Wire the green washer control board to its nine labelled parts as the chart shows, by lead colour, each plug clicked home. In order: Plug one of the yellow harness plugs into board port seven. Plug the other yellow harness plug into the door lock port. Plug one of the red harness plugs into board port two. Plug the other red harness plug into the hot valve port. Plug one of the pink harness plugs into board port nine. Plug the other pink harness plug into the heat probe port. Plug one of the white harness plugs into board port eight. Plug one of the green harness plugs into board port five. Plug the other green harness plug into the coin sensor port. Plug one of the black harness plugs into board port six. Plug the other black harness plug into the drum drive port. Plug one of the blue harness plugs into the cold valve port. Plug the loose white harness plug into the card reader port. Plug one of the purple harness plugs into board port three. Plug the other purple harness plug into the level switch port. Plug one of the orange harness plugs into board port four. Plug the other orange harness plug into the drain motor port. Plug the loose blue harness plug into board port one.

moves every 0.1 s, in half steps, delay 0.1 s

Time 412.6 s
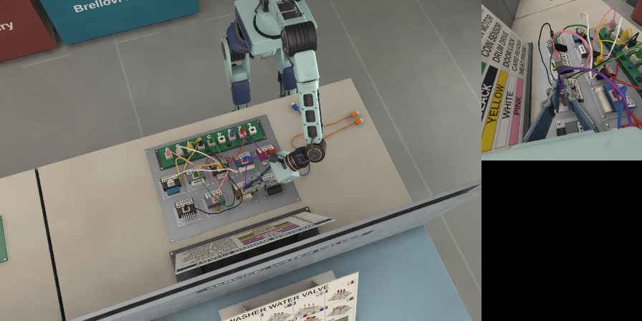C569 R519865363426563476468499595011e553764445

R503504497
R504504499
R504504500
R502506499
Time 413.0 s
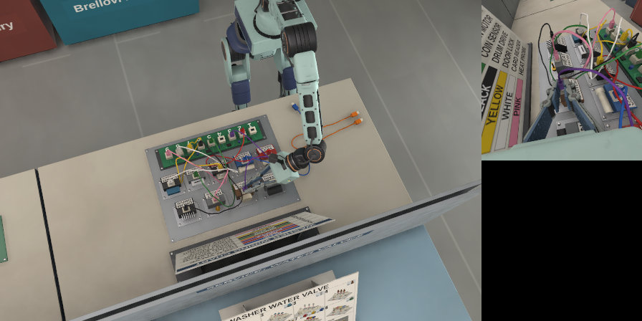C569 R519866363426563476469499595011e553765444

hold
R500506500
R500508500
hold
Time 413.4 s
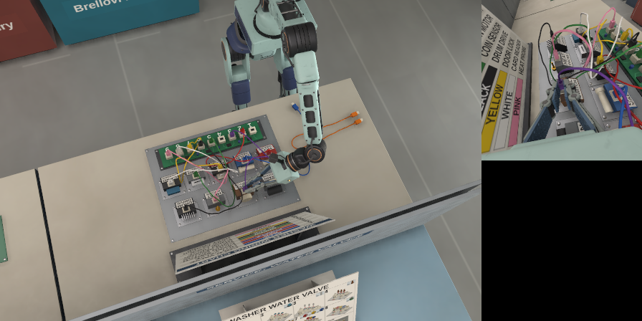C569 R519866363426563476468499595011e553765444

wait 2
R502508499
R502512499
R500514500
R500514500
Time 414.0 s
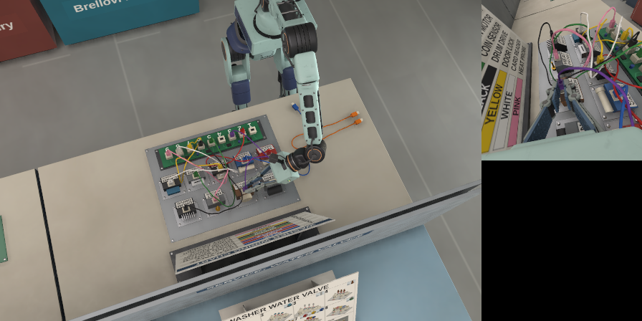C569 R519866363426563476468499595011e553765444

R500516500
R502518499
R502520499
R500524500
